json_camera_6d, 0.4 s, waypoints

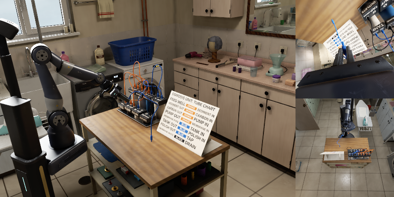R -126 6 1687, 73 53 42, -19 -44 88, 12. Base. Camera 935, -6 -92 -37
{"arm": {"position": [-0.126, 0.006, 1.687], "rotation": [-0.655, 0.723, 0.222, -0.187, -0.439, 0.879], "gripper": 0.012}, "base": [0.000, 0.000, 0.000]}

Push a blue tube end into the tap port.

{"arm": {"position": [-0.197, -0.069, 1.781], "rotation": [-0.573, 0.790, 0.219, -0.230, -0.412, 0.882], "gripper": 0.000}, "base": [0.000, 0.000, 0.000]}
